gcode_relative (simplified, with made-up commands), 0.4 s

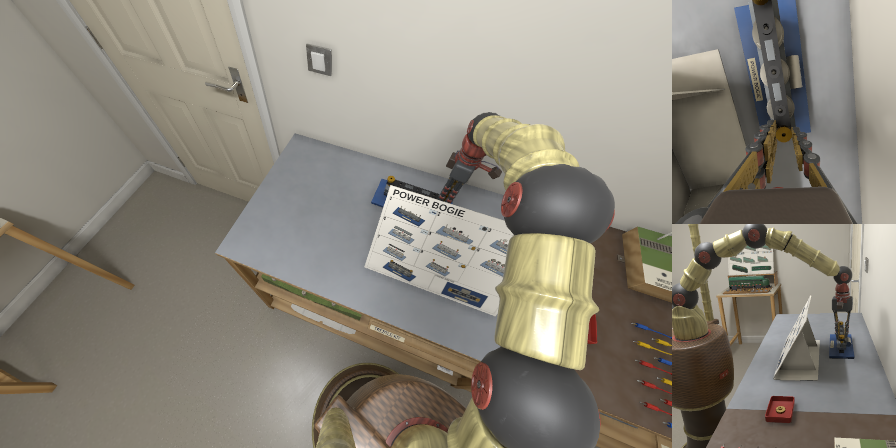R 682 340 115, 0 0 -100, 98 21 0, 24. Base. Camera 29 242 885, 36 33 -87, 68 -73 0

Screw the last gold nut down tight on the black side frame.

G91 G1 X-0.3 Y0.8 Z-0.1 A-0.1 B-0.1 C-50.3 S13.9
